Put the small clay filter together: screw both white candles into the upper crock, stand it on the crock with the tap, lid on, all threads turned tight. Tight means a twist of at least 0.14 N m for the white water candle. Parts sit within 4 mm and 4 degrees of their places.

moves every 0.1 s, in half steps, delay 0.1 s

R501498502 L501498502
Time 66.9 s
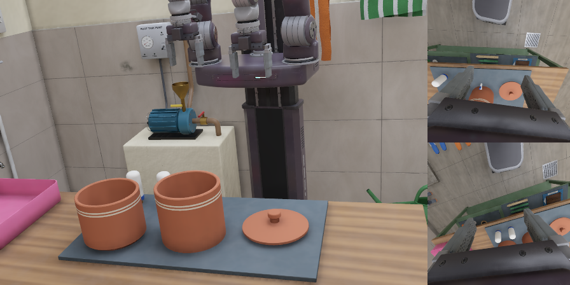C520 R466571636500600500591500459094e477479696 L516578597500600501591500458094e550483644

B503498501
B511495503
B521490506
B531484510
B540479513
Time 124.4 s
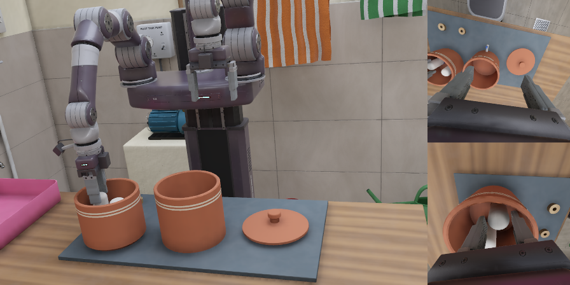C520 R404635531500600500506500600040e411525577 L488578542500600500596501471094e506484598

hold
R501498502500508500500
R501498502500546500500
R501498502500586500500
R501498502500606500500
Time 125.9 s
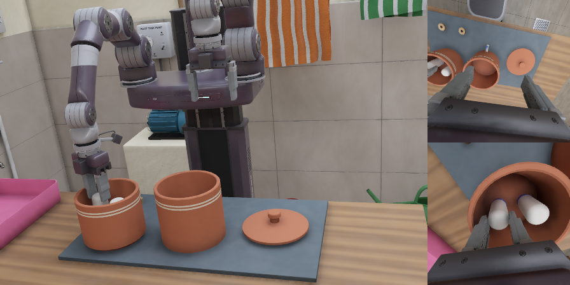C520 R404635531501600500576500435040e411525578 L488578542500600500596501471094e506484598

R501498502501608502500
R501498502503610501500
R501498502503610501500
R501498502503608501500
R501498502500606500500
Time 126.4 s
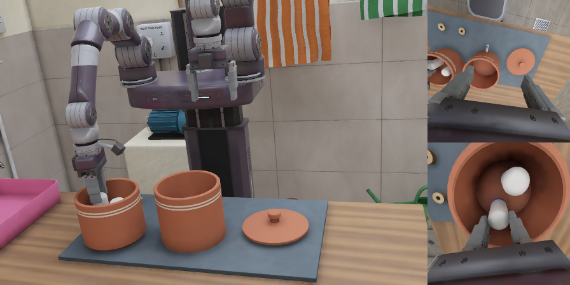C520 R404635531500600500483500401040e411525578 L488578542500600500596501471094e506484598

R501498502500596500500
R501498502500582500500
R501498502500564500500
R501498502500546500500
R501498502500524500500
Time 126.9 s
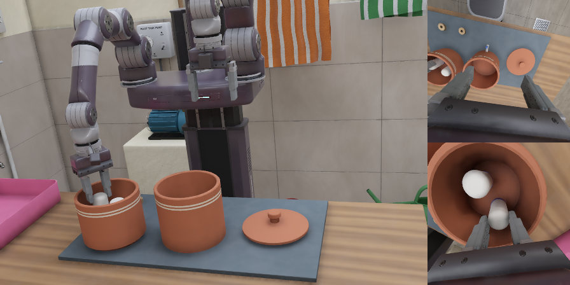C520 R404636531500600500414500449040e411525578 L488578542500600500596501471094e506484598

hold
hold
R501498502500502500510 L494504500500498500460
R501498502500502500509 L482512498498498501460
R501496502 L468522494498496501460
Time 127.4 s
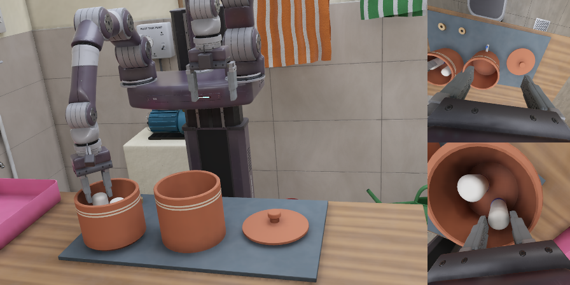C520 R404635531500600500411500455050e411525578 L488579541500600500596501472080e506484597

R499492503500498500500 L454532490500494500474
R499486503500482500500 L445540487498492501500
R501482502497462499500 L439544487498492501500
R501476502494434500500 L437546488498492501500
R500472500492410503500 L434546487498492501500
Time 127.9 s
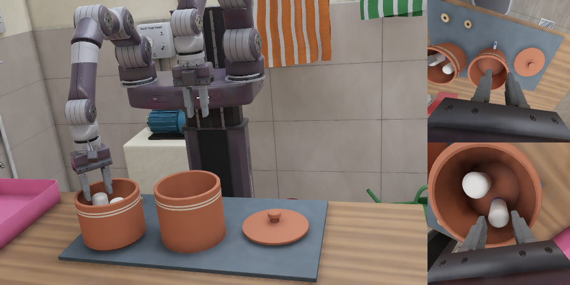C520 R404633531500600499418499443049e411523579 L475588538500600500597500477028e498489589

R497474499493400504500 L434546487498492501500
R496478499493398504479 L435546484497492503500
R489484498492398507500 L435548484497492503500
R481486494492398509500 L436548486499492503500
R473490490492398509500 L436546486499492503500
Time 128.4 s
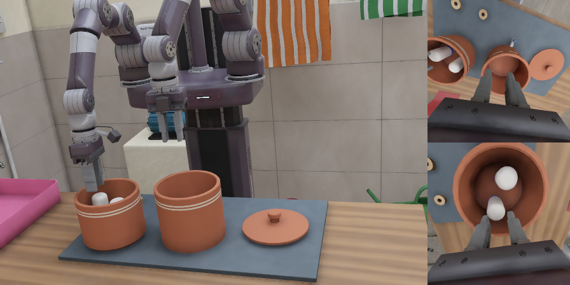C520 R403627530500600491496491400028e411518582 L457602534500600498599499485028e486499579

R468492488493398511500 L435546484496492501500
R469494489492398513500 L435546484496492501500
R471496491493400515500 L436546486499492503500
R478498493491400518500 L443542488499492503500
R484500495493404517500 L452536489497492503500
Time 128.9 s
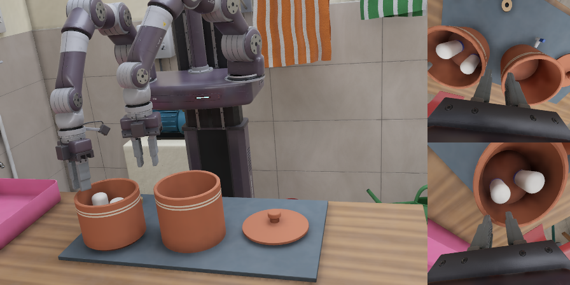C520 R395626527500599484580491441028e406518583 L439615529501600497600499493028e473512572

R490498497494424515500 L468528492497494503500
R495498498495450510500 L482518496
R498498501498474505500 L493508498
L498502501500500500500
hold
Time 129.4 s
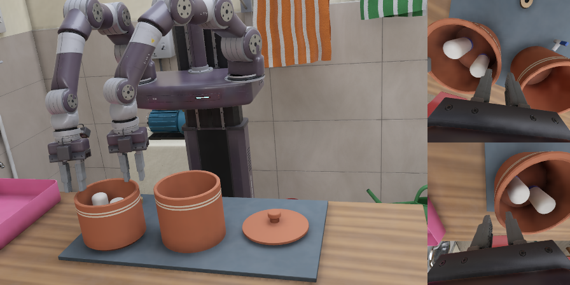C520 R391626526500598479600500498028e405518584 L431622527500600496600500497028e468520570

L503496501
hold
hold
R503498501 L503498501
R504496501 L504498501
hold
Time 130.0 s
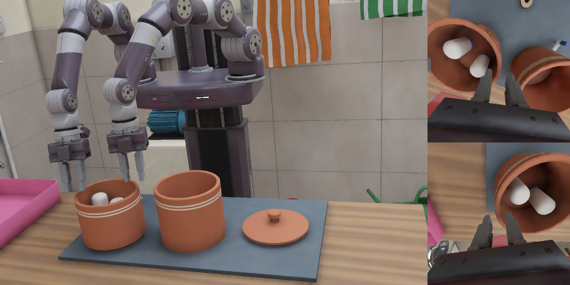C520 R391626526500598479600500498028e405518584 L431622527500600497600500497028e468520570

hold
hold
R501508502 L501508502
R501518502 L501522502
R501534502 L500542500
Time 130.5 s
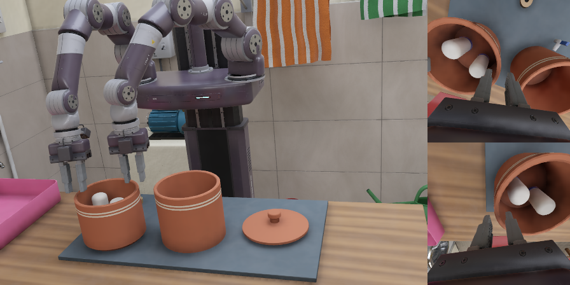C520 R392627526500598479600500498028e405518584 L431624527500600497600500497028e468521569

R500544500 L502556499
R500540500 L502554499
R500530500 L501542502
R501518502 L501524504
R501508504 L503512503
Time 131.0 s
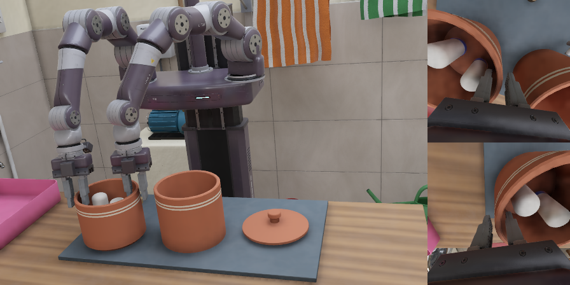C520 R391637525500598480600500498028e404526581 L431637527500600497600500497028e465530567

hold
hold
R501498502501500502472 L501498502498500501472
hold
R503498501
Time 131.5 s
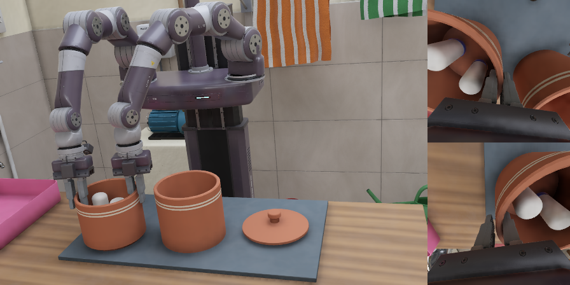C520 R392638526499598480600500497013e403527580 L431638527500600496600500497012e465531566

L505498502500500500500
R500496500 L503496503
R500484500 L503484503500500500500
R500468500498494501500 L503468503500498500500
R501436497497490499500 L506438504501496502500
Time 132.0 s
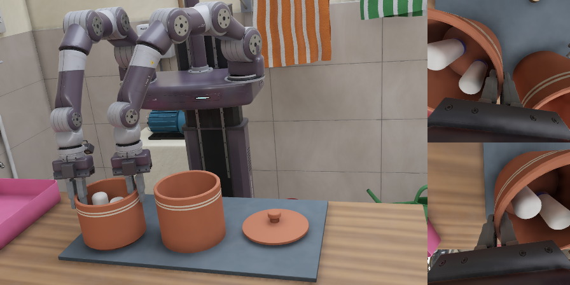C520 R391637526499598480600500496013e404526580 L431637527500600496600500499013e465531567

R505414496497488499500 L509414508501494502500
R511398494498486501500 L515400507498492501500
R516394492498486501500 L519396506498490501500
R520392489498486501500 L522394503500490500500
R525396487498486501500 L526396502500490500500
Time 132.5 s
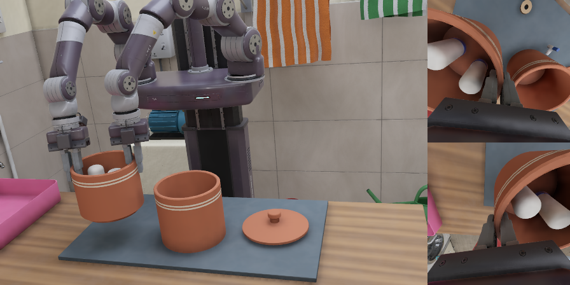C520 R394615524501598480600500505013e406513586 L433614529500600497600500507013e470516572

R537404485498484501500 L539404502498490501500
R552418484498484501500 L555418500498490501500
R575444483498486501500 L577444497500490500500
R592468479498486501500 L594468495500490500500
R600482476497484499500 L601484493500490500500
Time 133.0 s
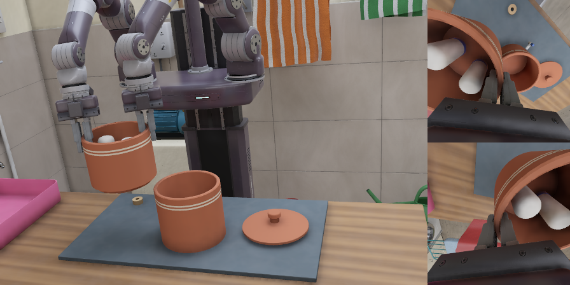C520 R408597519503598481599500515013e414504591 L447596528501600496598500518013e480501578

R600488476497484499500 L603490492500490500500
R599490479497484499500 L602492495500490500500
R597490480497484499500 L600490495500490500500
R590490480497486499500 L594492497500490500500
R580494481496486499500 L584496499500492500500
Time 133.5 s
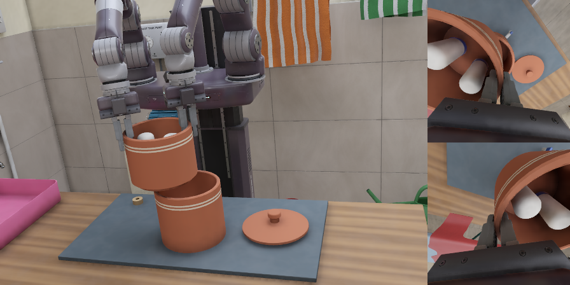C520 R436596513505598482597500526013e426507587 L473596526501600496596500528013e494495579

R557498487 L561502500502494499500
R531502492497492499500 L537504502
R509498497 L516500503
hold
hold
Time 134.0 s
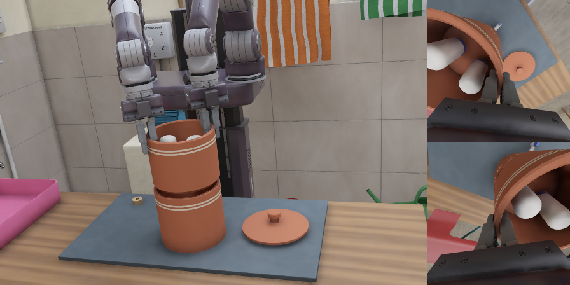C520 R448598510506598481595500530013e433512584 L484598524501600497595500532013e500495578

hold
R494496500 L501498504
R493502498 L501506502
R493506498 L501510502
R494506500 L501510504
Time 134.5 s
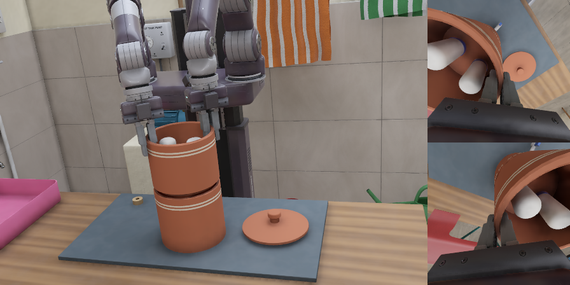C520 R448600510506598481595500530013e433513583 L484600524501600497595500533013e499496577

R495506504 L502508506
R495504504 L503506508
R495498504 L502502506
hold
hold
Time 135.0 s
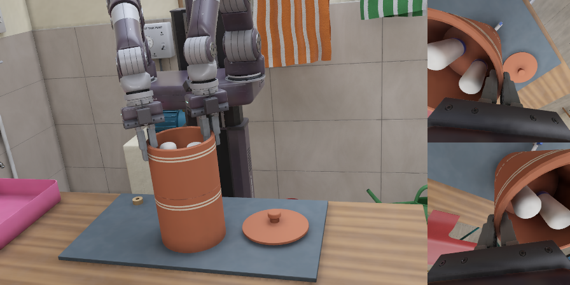C520 R447603510506598480595500530013e433514583 L484602525501600496595500532013e499497576

R496494501500496500515 L504498505501502502515
R496492501 L504496505
L499494503
R499492503 L499492503
R499488503 L499486503
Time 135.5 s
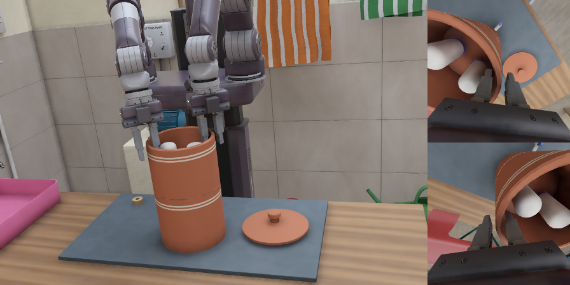C520 R447602510506598480595500531028e433514583 L484602525501600496595501532028e499497576

R499478503 L499476503
R499458504 L499456503
R498442507 L505440502
R487446519 L530448496499502498500
R472460537 L559466488499506498500
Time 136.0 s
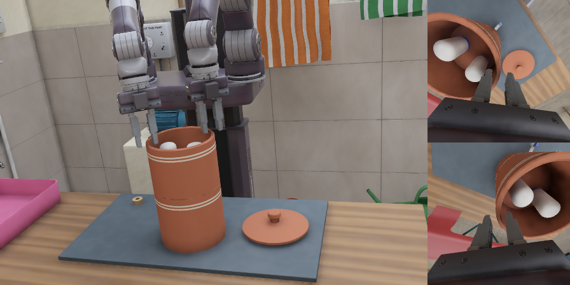C520 R447592511506598480595500532028e433510585 L486592524501600496595501531028e501493580

R458476557 L582486480500512500500
R447490573500500500540 L592502479498518501500
R439496580500500500540 L585524482497520499500
R437496583502500499540 L567548486497520497537
R441496580502500499528 L545574489495520498500
